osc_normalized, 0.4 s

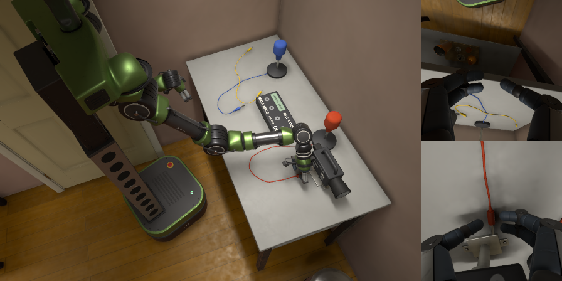R 513 -620 884, 0 1 -100, 46 89 1, 25, tips 0 -22 129, 12 20 130, -12 20 130. L 380 66 906, 26 -10 -96, 25 97 -4, 25, tips 0 22 130, 12 -20 131, -12 -20 131. Base. Camera -52 -898 2134, 25 46 -85, 79 -60 -9

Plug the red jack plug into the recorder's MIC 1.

[-0.003, -0.010, -0.141, -0.010, 0.007, 0.000, 0.61, 0.000, 0.000, 0.000, 0.000, 0.000, 0.000, 0.000, 0.000, 0.000, 0.000, 0.000, 0.000, 0.000, 0.000, 0.000, 0.61, 0.000, 0.000, 0.000, 0.000, 0.000, 0.000, 0.000, 0.000, 0.000, 0.000, 0.000, 0.000]
